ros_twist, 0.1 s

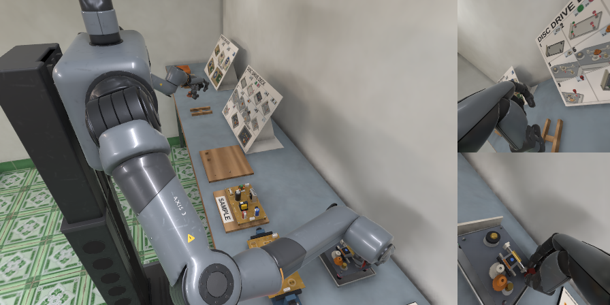R 594 -372 59, 0 0 -100, 95 30 0, 9, tips 17 32 123, 24 57 124, 6 57 125, -13 40 63. L 360 619 150, 20 28 -94, -74 -59 -33, 20, tips 17 -21 108, 26 -71 109, 6 -44 74, -13 -40 66. Base. Camera 132 -643 714, 23 77 -60, 96 -29 0

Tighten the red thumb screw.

right_twist: {linear: {x: 0.008, y: 0.003, z: -0.001}, angular: {x: 0.01, y: 0.00, z: -1.96}}
right_gripper: {position: 0.000}
right_thumb: {thumb_x: -0.004, thumb_y: 0.010, thumb_z: -0.008}
right_index: {index_x: 0.000, index_y: 0.000, index_z: 0.000}
right_middle: {middle_x: 0.000, middle_y: 0.000, middle_z: 0.000}
right_ring: {ring_x: 0.000, ring_y: 0.000, ring_z: 0.000}
left_twist: {linear: {x: 0.000, y: 0.000, z: 0.000}, angular: {x: 0.00, y: 0.00, z: 0.00}}
left_gripper: {position: 0.020}
left_thumb: {thumb_x: 0.000, thumb_y: 0.000, thumb_z: 0.000}
left_index: {index_x: 0.000, index_y: 0.000, index_z: 0.000}
left_middle: {middle_x: 0.000, middle_y: 0.000, middle_z: 0.000}
left_ring: {ring_x: 0.000, ring_y: 0.000, ring_z: 0.000}
cmd_vel: {linear: {x: 0.000, y: 0.000}, angular: {z: 0.00}}
